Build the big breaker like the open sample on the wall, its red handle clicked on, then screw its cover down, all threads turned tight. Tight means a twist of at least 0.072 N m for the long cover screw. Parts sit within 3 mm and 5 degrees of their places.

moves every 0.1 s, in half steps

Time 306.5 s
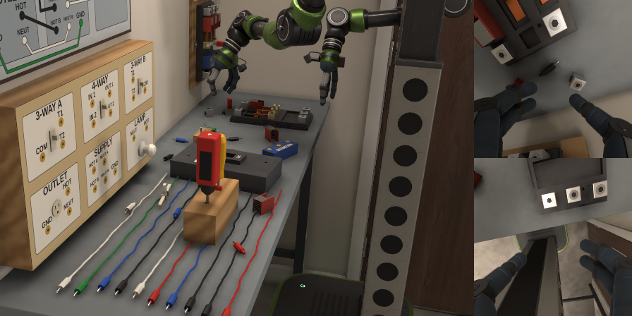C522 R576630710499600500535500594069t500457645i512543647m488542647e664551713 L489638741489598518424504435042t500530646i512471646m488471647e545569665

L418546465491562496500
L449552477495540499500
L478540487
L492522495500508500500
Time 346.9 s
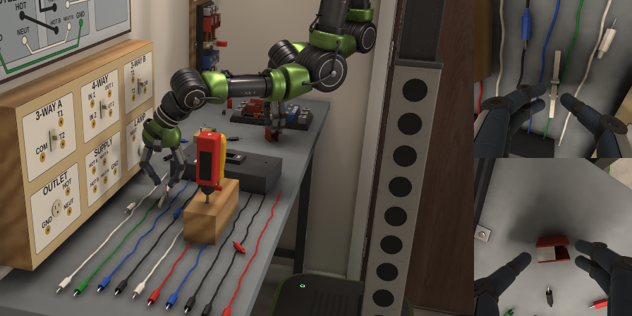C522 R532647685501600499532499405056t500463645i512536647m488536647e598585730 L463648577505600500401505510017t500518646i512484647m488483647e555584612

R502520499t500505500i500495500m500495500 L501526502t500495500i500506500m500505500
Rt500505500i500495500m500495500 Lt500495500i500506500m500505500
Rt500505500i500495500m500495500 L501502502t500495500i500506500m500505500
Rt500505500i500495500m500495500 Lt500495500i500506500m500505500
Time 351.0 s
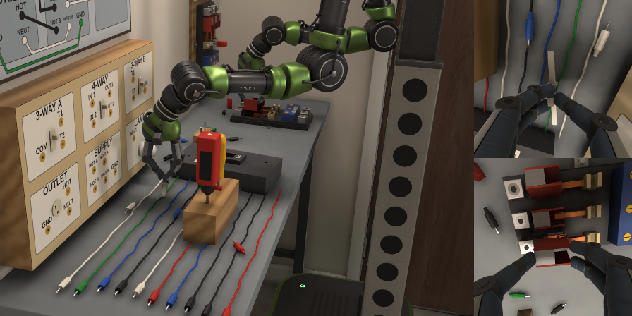C522 R516639726505600502597496474041t500471645i512529647m488529647e617582726 L463643577505600500401505510000t500509645i512495647m488491647e556584612

R502524503500498500500
hold
hold
hold
hold
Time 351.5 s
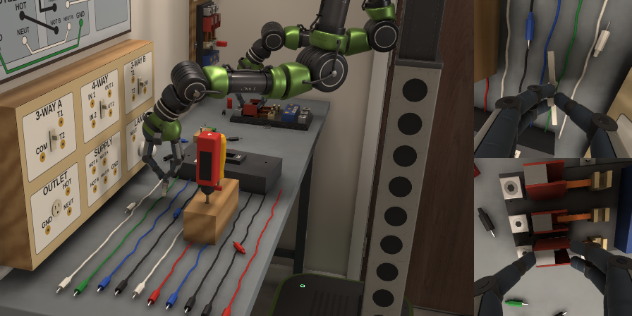C522 R516642727505600502597496475041t500471645i512529647m488529647e617582726 L463643577505600500401505510000t500509645i512495647m488491647e556584612

R502498499496498500500
R502500499493496500500
R502502499
R502508499
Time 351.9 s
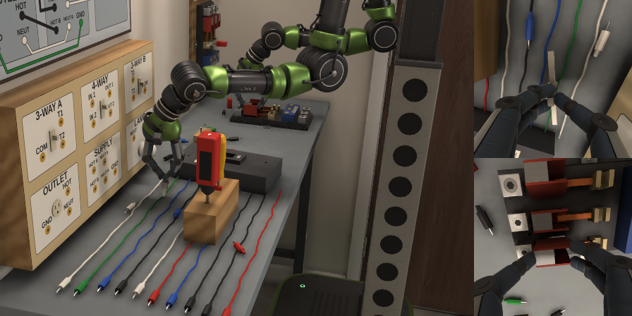C522 R516643726505600499597495477041t500471645i512529647m488529647e617582725 L463643577505600500401505510000t500509645i512495647m488491647e556584612

R500510500
R501512502
hold
R503504501
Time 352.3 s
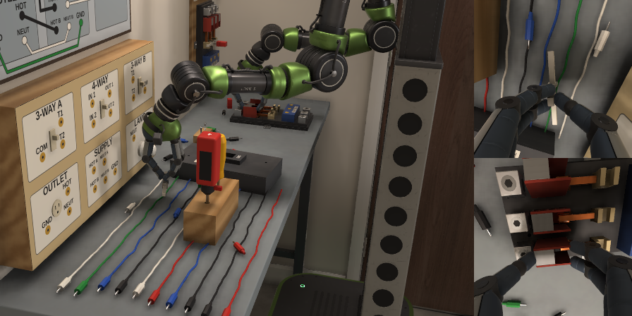C522 R516645727505600499597495477041t500471645i512529647m488529647e617582725 L463643577505600500401505510000t500509645i512495647m488491647e556584612

hold
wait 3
R503496501
R503494501
R503492501503500501500
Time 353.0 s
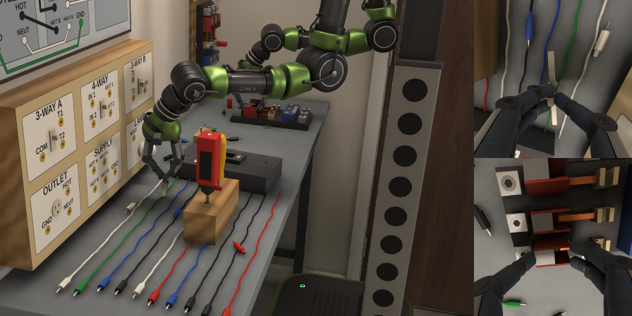C522 R516644727505600499597495477041t500471645i512529647m488529647e617582725 L463643577505600500401505510000t500509645i512495647m488491647e556584612

R503494501505502501500
R503500501
R503504501
hold
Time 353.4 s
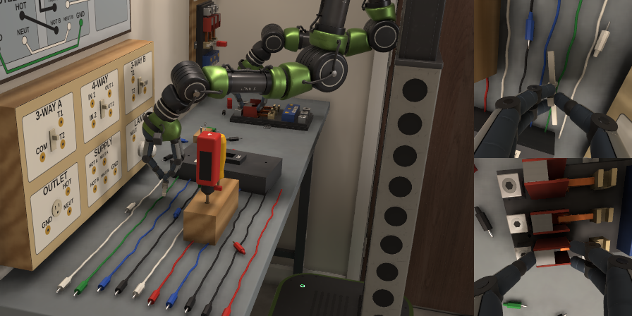C522 R516644727504600501597496476041t500471645i512529647m488529647e617582725 L463643577505600500401505510000t500509645i512495647m488491647e556584612

hold
R501502502
hold
hold
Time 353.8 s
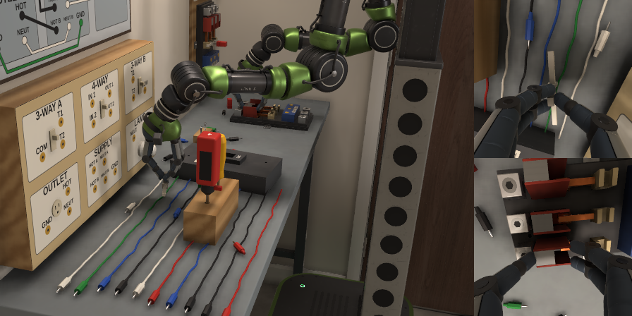C522 R516644727504600501597496476041t500471645i512529647m488529647e617582725 L463643577505600500401505510000t500509645i512495647m488491647e556584612

hold
R503500501
R503498501
R503496501498500501500
R503494501497502502500
R503496501
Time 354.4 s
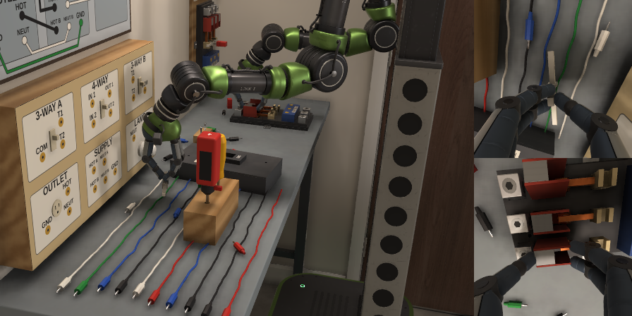C522 R516644727504600500597496476041t500471645i512529647m488529647e617582725 L463643577505600500401505510000t500509645i512495647m488491647e556584612

R503502501
R503504501498500501500
hold
hold
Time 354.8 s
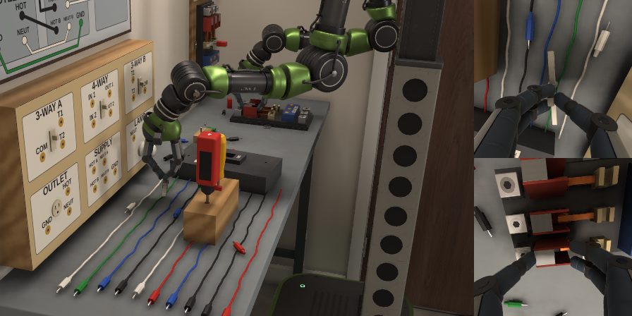C522 R516645727503600499597496476041t500471645i512529647m488529647e618582725 L463643577505600500401505510000t500509645i512495647m488491647e556584612

R501500502
hold
hold
R503500501t500506499i500494499m500494499
R503502501t500502500i500498500m500498500
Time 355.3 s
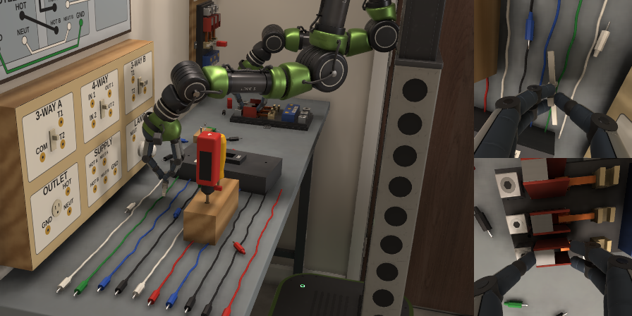C522 R516645727503600499597496476041t500471645i512529647m488529647e618582725 L463643577505600500401505510000t500509645i512495647m488491647e556584612

Rt500499500i500501500m500501500
Rt500498500i500502500m500502500
Rt500496500i500503500m500503500
R503498501t500495500i500504500m500504500
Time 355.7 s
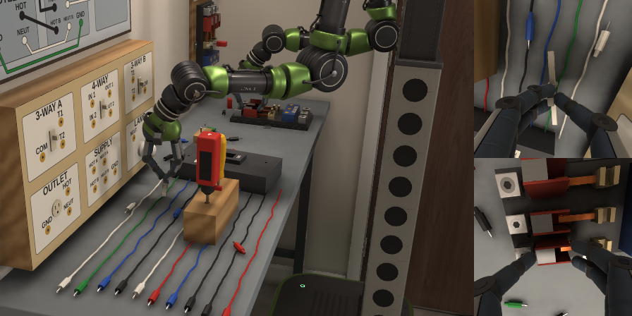C522 R516645727503600499597497476046t500469645i512532647m488532647e618581725 L463643577505600500401505510000t500509645i512495647m488491647e556584612

R503492501t500486500i500511500m500511500
R503482501t500485500
R501468502t500491500
R501460502t500498500
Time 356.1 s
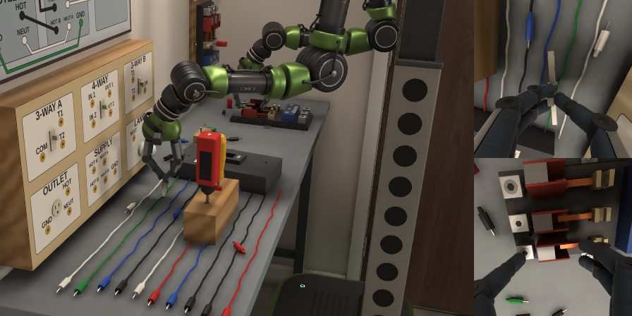C522 R516642727503600499597497476069t500455645i512542647m488542647e618581725 L463643577505600500401505510000t500509645i512495647m488491647e556584612

R503466501m500501500
hold
hold
Lt500495498i500502498m500508496
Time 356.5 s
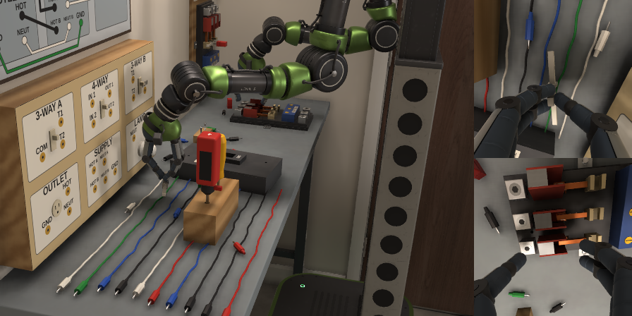C522 R516638727504600499597496476069t500456645i512542647m488542647e618581725 L463643577505600500401505510000t500509645i512495647m488491647e556584612

hold
hold
R502482503501512502500t500509501i500492500m500492500 L507478512501512502500
R503466505503526505500t500512501i500488500m500488500 L515460528503528505500
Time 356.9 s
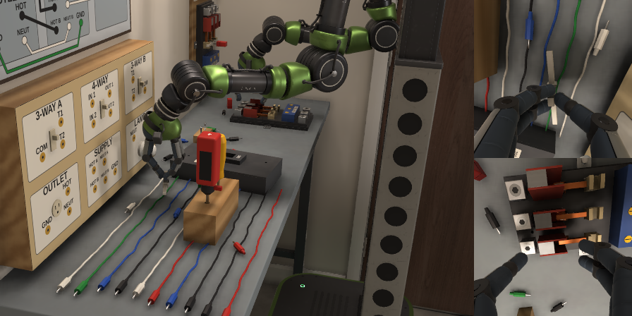C522 R516637727503600499596497473062t500460646i512539647m488539647e618581725 L463642578505600500401505513000t500509645i512495646m488491646e556584613

R504456511504548511500t500512500i500488500m500488500 L526450552506554510500
R508460516506566518500t500513500i500488500m500488500 L537452573508578516500
R508468521504582523500t500503499i500498499m500498499 L544460590507594519500t500494498
R507474524504590526500t500507499i500495499m500495499 L546468596506602522500t500493497i500503499m500509496
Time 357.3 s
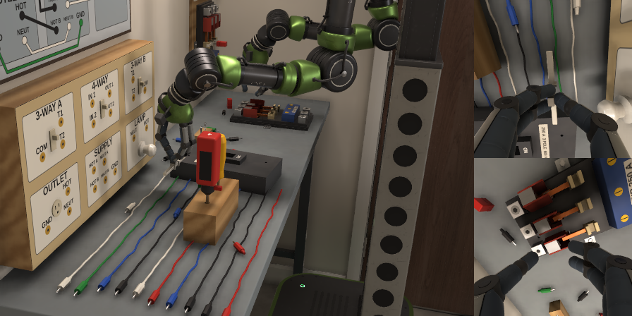C522 R517631730494600502579506440039t500472646i512528647m488528647e620581727 L469634589497600503415496553000t500509645i512495646m488491646e562585615

R505478525500598528500t500501500i500499500m500499500 L547474598504604523500t500492497i500504499
R505480525498602532500t500505500i500496500m500496500 L547478598502606527500
R503480524494604534500t500502500 L547482598500604528500
R505482525491604536500i500498500m500498500 L544486597496604528500m500510496
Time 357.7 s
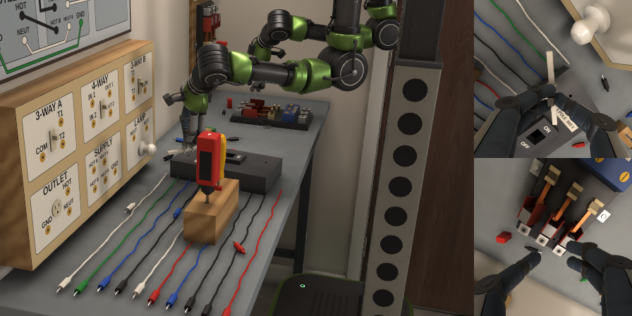C522 R517628734479597508532515406032t500476645i512525646m488525647e619581730 L476631605485599508460486591000t500509645i512495646m488491646e569585619

R505484525485602537500t500505498i500496499m500496499 L546488596494604529500
R506486526480602537500t500501500i500499500m500499500 L546492596491604531500
R506486526476600538500t500504499i500497499m500497499 L547496595487602533500
R506486526474600539500t500498501i500500501m500500501 L546500593483600534500
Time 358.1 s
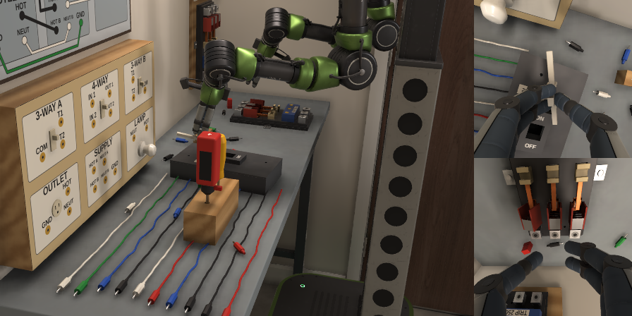C522 R518625738465593514473504404027t500479645i512523646m488523646e617581729 L483629621474595514520491598000t500509645i512495646m488491646e576584620

R506486526471598541500t500498501 L545502592481598535500
R506486526466596541500 L544504590478598534500
R506486526462594541500 L544506590477598535500
R506486526459592541500 L543508588474598534500
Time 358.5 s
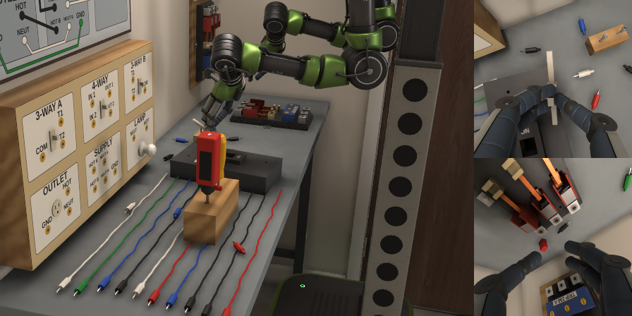C522 R518623743453586519429476434030t500476646i512523647m488523647e617582727 L490630636464591519568512572000t500509645i512495646m488491646e583583619

R505484527456592540500 L542508587471598534500
R505482527454590539500 L540508586471598534500
R504480526453590538500 L539508584470598532500
R504478526449590535500 L540510583470598532500
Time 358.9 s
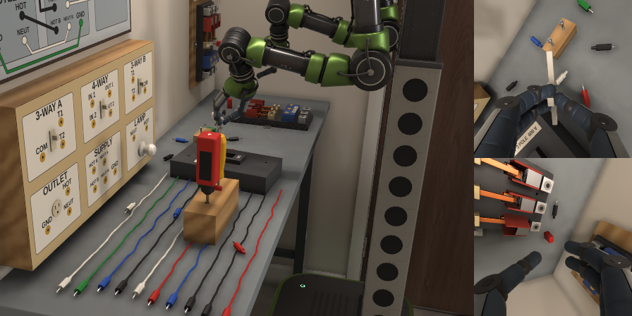C522 R519620747445580524416447486030t500476646i512523647m488523647e619581722 L496632651460588525591536522000t500509645i512495646m488491646e586583613

R504476526448590534500 L539510581469598530500
R502474527444590531500 L538508580469598530500
R502472527443590529500 L538508580466596529500
R503470528441588526500 L538506580466596529500
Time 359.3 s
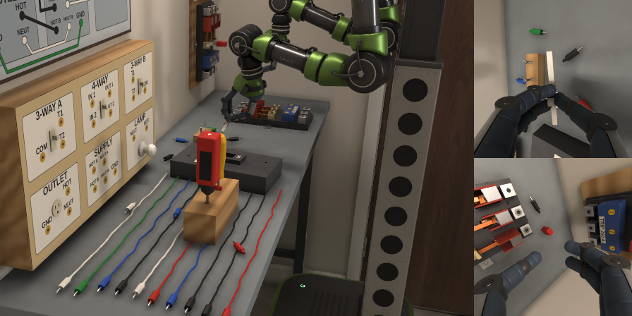C522 R519616752445578528435438544030t500476646i512523647m488523647e618581716 L502633664460586532579550464000t500509645i512495646m488491646e584583607

R505466527442588523500 L538506580465596528500
R506464529441588519500 L538506580465596528500t500494497i500502499m500509496
R507462528439590515500 L539504581464596526500t500495498i500501500m500508497
R509460530440590513500 L539504581464596526500
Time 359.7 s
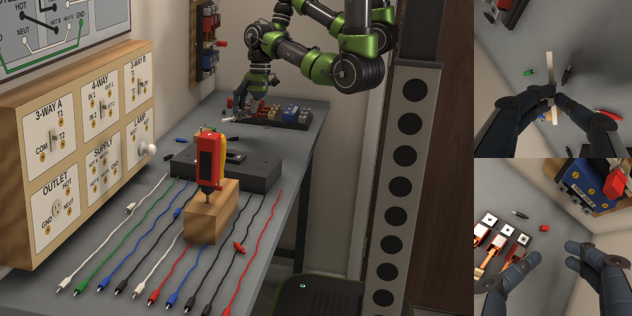C522 R520610756450582528476456587030t500476646i512523647m488523647e613582712 L509634677465587535538547421000t500509645i512495647m488491646e577583605

R509456530441592510500 L539502581462598525500
R510456532443594506500 L539500581462598523500
R511454531444594503500 L540498583461598521500
R512454532447596501500 L542498582462598518500
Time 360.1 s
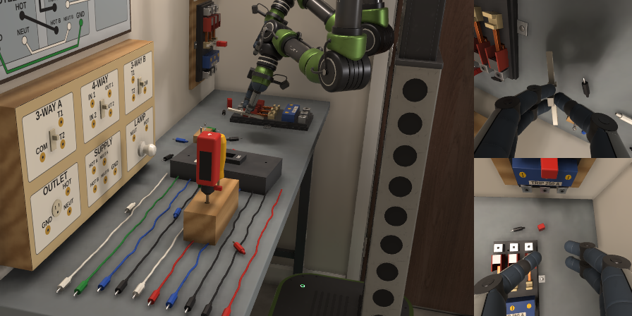C522 R521603762461589523527487595030t500476646i512523647m488523647e608583711 L515635691473591533483529406000t500509645i512495647m488491646e570584610

R516454530450596498500 L540498583463598515500
R516454530453598495500 L540498583463598513500
R516454530456600493500 L540496583463600508500
R517454532459602490500 L542496582464600505500
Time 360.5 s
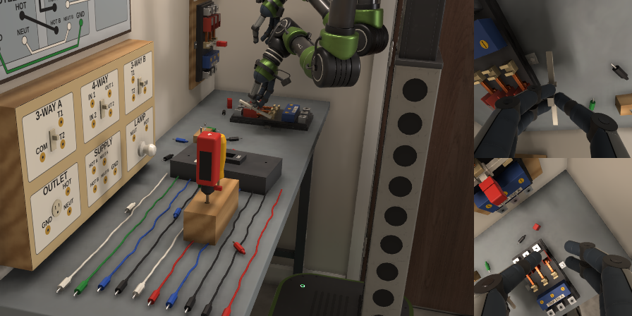C522 R524596767475595516574508567030t500476646i512523647m488523647e603584713 L522635705483595525433507427000t500509645i512495647m488491646e565585619

R517454532462602488500 L542494582466602502500
R516456530466602486500 L542496582467602499500
R516460530469604483500 L540496583471602494500
R515466528474600483500 L540498583473602490500
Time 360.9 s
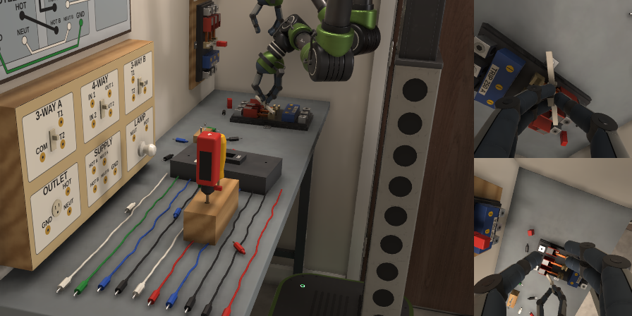C522 R527589773491599507599508513030t500476646i512523647m488523647e598584718 L529634719496599512403499475000t500509645i512495647m488491646e564584630

R513482525481586484500 L539502581477602488500t500494497i500502499
R510498517486566485500 L539508577480598486500t500493497i500503499m500509496
R507506508494540490500 L532520562487580487500t500492497m500510496
R505506501497520495500 L524530544491558489500
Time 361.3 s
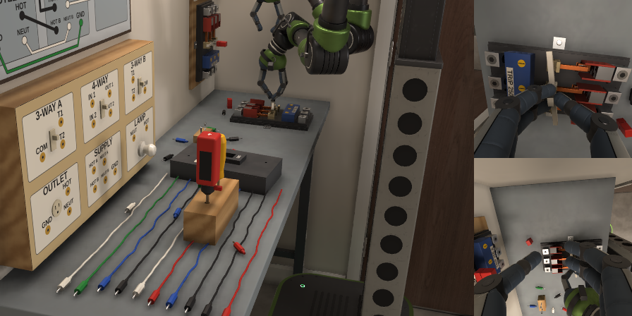C522 R528589776500600500597500476030t500476646i512523647m488523647e595585723 L535636731507600500404507527000t500509645i512495647m488491646e562582640

L513528522496534493500
hold
Lt500494497i500502499m500509496
Lt500495498i500501500m500508497
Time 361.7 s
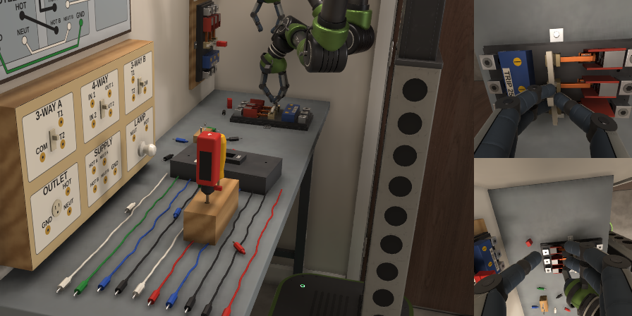C522 R529589776500600500597500475030t500476646i512523647m488523647e595585723 L536639733509600498408509537000t500509645i512495647m488491647e562581643

hold
hold
Li500502499
hold
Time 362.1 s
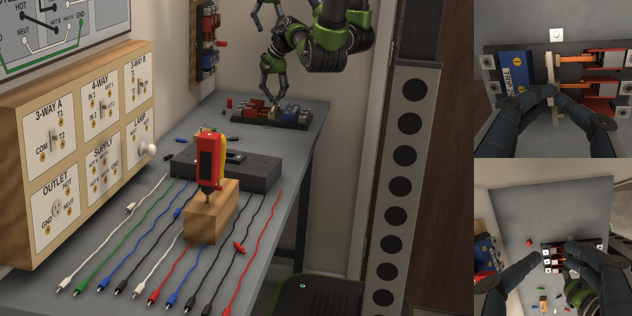C522 R529589776500600500597500475030t500476646i512523647m488523647e595585723 L536639733509600498408509537000t500509645i512495647m488491647e562581642

R501496495 L501500495
hold
hold
L502498496
hold
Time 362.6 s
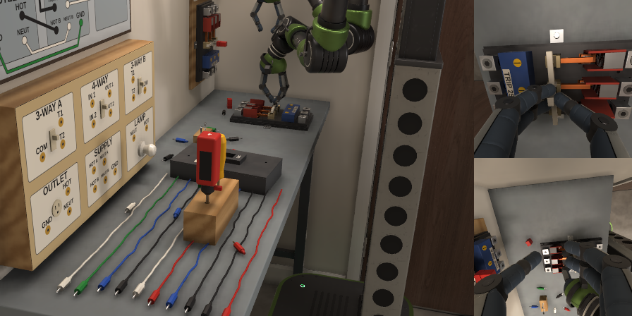C522 R529589775500600500597500475030t500476646i512523647m488523647e595585723 L536639732509600498407509537000t500509645i512495647m488491647e562581642

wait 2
L502500499498502501500
L502498499497504502500
L502498499495506503500
L502498499495506503500
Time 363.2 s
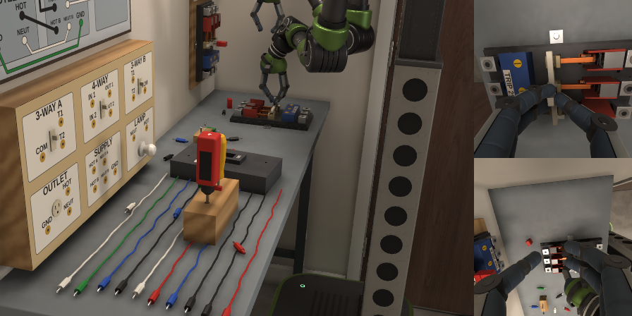C522 R529589775500600500597500475030t500476646i512523647m488523647e595585723 L536639733508600496408509538000t500509645i512495647m488491647e562581643

L502502499
L502506499
L502508499
L501510497
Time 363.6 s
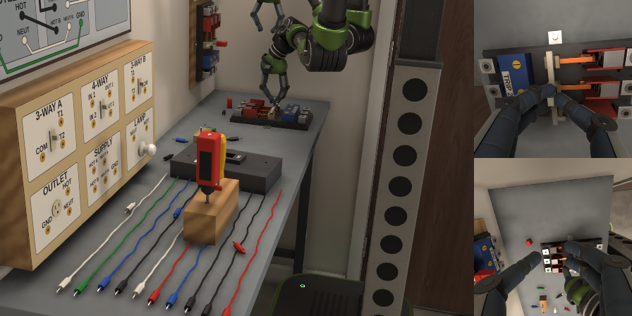C522 R529589775500600500597500475030t500476646i512523647m488523647e595585723 L536640733507600494409509540000t500509645i512495647m488491647e562581643

L501510497
L501512497
L501510497
hold
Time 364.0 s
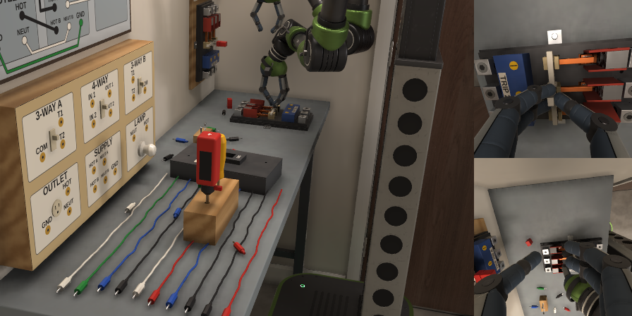C522 R529589775500600500597500475030t500476646i512523647m488523647e595585723 L536642733507600494409509540000t500509645i512495647m488491647e562581644

hold
hold
R499488498504486502500 Lt500496498i500501499m500506497
R495482499505468504500 L503500498t500499499i500501500m500502499
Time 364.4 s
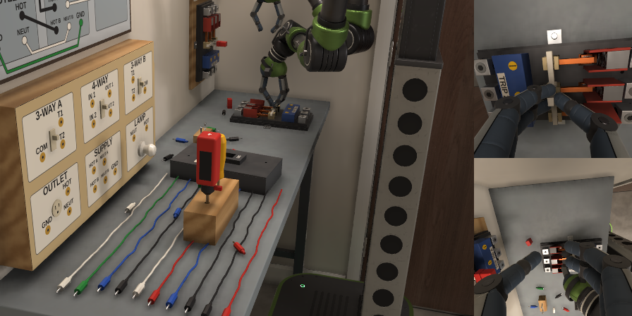C522 R528588775500600501598501478030t500476646i512523647m488523647e595585723 L536643733507600494409509540000t500509645i512495647m488491647e562581643

R489490502511440507500 Lt500501500i500499500m500499500
R484510505515418510500 Lt500502500i500498500m500498500
R480532505521404511500 Lt500503500i500496500m500497500
R477544504526398512500 L501494497t500504500i500495500m500496500
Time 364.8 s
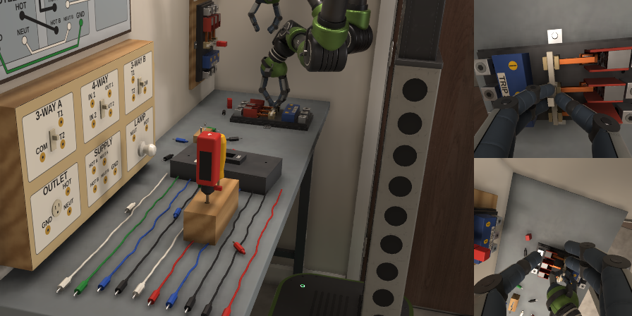C522 R525590777493599508597505523030t500476646i512523647m488523647e594585724 L536643733507600494409509540004t500512645i512492647m488489647e562581644

R476552503531398512500 L500472496500498500500t500511500i500484500m500488500
R474558504535398512500 L497450488501492502500t500509500i500487500m500491500
R476560503538400510500 L487444466505464509500i500491500
R476562503542400508500 L477456439512436516500
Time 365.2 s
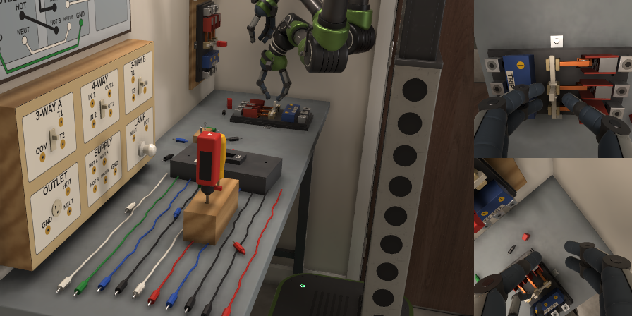C522 R521600778479596520568500573030t500476646i512523647m488523647e595585722 L535636730505600497405506531024t500521646i512480647m488480647e562581642

R475562501547402505500 L469478421518412519500
R475562501549402501500 L466494411523402519500
R475562501552404497500 L463504408526398517500
R476560503553406492500 L463508408527396514500
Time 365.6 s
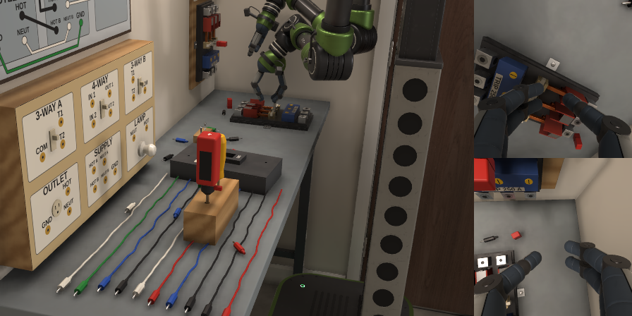C522 R516610779465589530520476595030t500476646i512523647m488523647e596585721 L529635716493599510403496476025t500521646i512480647m488479647e564584631

R476558503556406488500 L462510409529398510500
R479554503557408482500 L463512410533398508500
R480548502556408476500 L464512409535400505500
R482544501555410472500 L466512408538400501500
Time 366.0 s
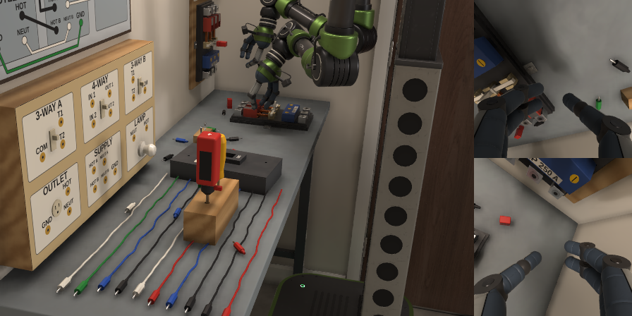C522 R512619780456582536468448579030t500476646i512523647m488523647e597585721 L522637702480596521432502427025t500521646i512480647m488479647e565585621

R484538500552410466500 L466512408537400496500
R484534500550410463500 L464512409538400494500
R486528499545410459500 L464510409538400489500
R486522499541412455500 L467508410537400487500
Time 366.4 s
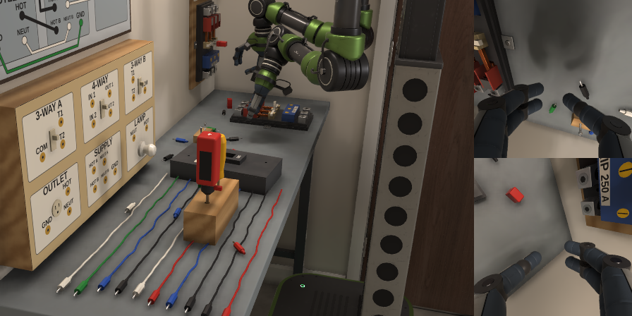C522 R509625780454581536426443535030t500476646i512523647m488523647e595585723 L516639687470591528483523404025t500521646i512480647m488479647e569585611

R487518498537410452500 L468506412537400485500
R488512496533410450500 L468506412535400484500
R488508491527408451500 L470504411534400482500
R489506486521406450500 L471502412533400481500
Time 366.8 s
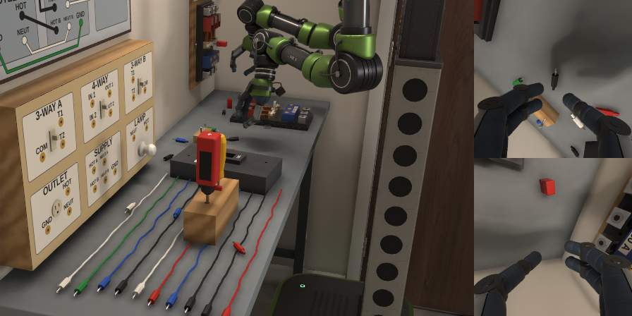C522 R507628780461587529408465482030t500476646i512523647m488523647e591585725 L510640673463589527539541417025t500521646i512480647m488479647e575583604

R490506483516404453500 L471500412533400481500
R489506478513402455500 L471498412532400479500
R490512471509400460500 L471496412530400480500
R488516465506396466500 L472494414527400479500
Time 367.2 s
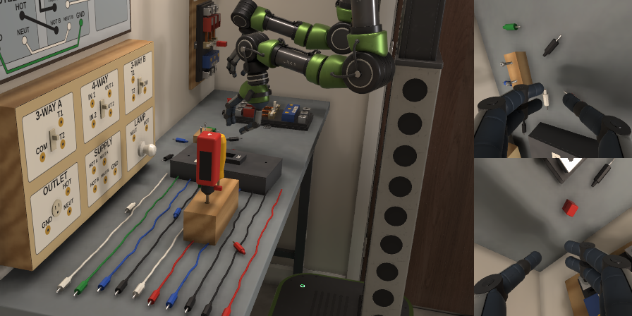C522 R505629776472595516427489432030t500476646i512523647m488523647e589585726 L505639659460589521580545461025t500521646i512480647m488479647e583582604

R487524459503394475500 L474494413525398480500
R483532456503394482500 L477492411523398479500
R479542457506394490500 L481492409523398479500
R474550460508398498500 L483490405520398479500
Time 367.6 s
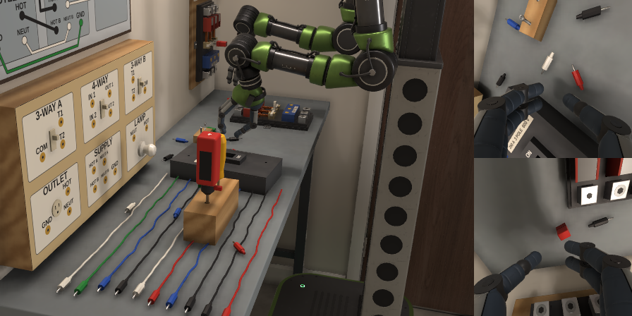C522 R502635769477597502478497402030t500476646i512523647m488523647e592585725 L501638644462592510592535518025t500521646i512480647m488479647e588582610

R475556466507414503500 L486488403520398479500
R480556475506436506500 L491488398518396480500
R489540486503462505500 L497488394516396481500
R496522493502482503500 L505488388515396479500
